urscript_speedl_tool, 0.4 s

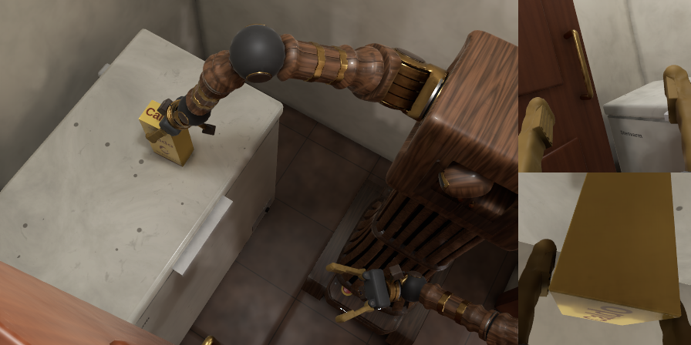R -251 1167 617, -49 82 29, -49 1 -87, 84. L 167 1198 198, -92 -37 -13, -14 0 99, 100. Camera 2186, -1 93 38, 100 1 0

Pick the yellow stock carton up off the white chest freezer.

speedl(in_tool([0.000, -0.001, 0.000, -0.01, -0.01, 0.00]), a=5) # right
rq_move(101) # right
speedl(in_tool([0.000, 0.000, 0.000, 0.00, 0.00, 0.00]), a=5) # left
rq_move(0) # left
